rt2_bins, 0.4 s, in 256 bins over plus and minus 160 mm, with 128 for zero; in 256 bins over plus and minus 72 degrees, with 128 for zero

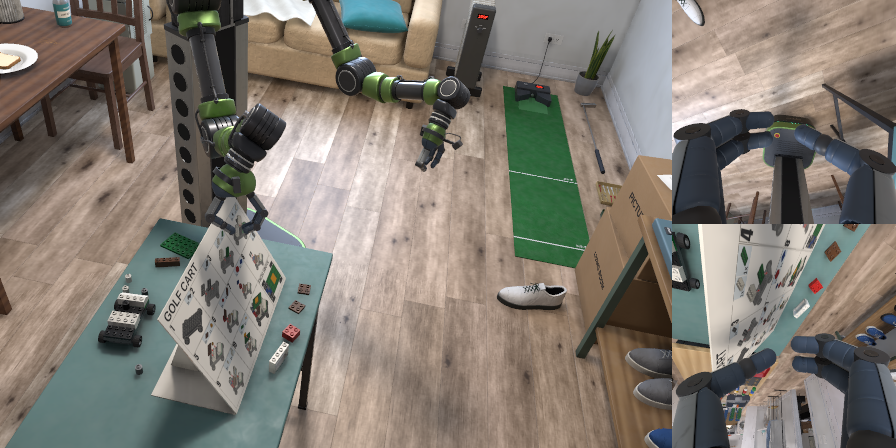R 577 -547 290, 34 -21 -92, 57 82 3, 14, tips 0 -16 129, 12 15 130, -12 15 130. L 656 150 162, 0 0 -100, 5 -100 0, 20, tips 0 19 129, 12 -18 131, -12 -18 131. Base. Camera 1263 -1219 1142, -42 64 -64, 78 62 10

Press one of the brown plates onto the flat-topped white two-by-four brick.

0 181 198 125 130 126 140 225 128 128 128 128 128 128 128 128 128 128 128 128 128 128 128 213 128 128 128 128 128 128 128 128 128 128 128 128
